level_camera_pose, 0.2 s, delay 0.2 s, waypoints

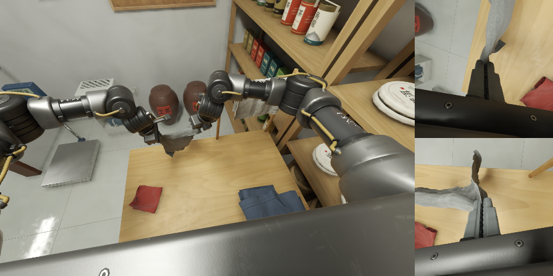R -38 548 462, -24 90 35, 88 6 47, 2. L -224 575 422, 6 93 35, 21 33 -92, 3. Base. Head -9 54. Camera 1623, 0 81 58, 100 0 0
R490637365476590535588506547002 L444644355506593535521533408003 B500500500 E500500

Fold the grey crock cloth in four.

R490636365476590536590507543003 L443643358506593536518535408004 E499500
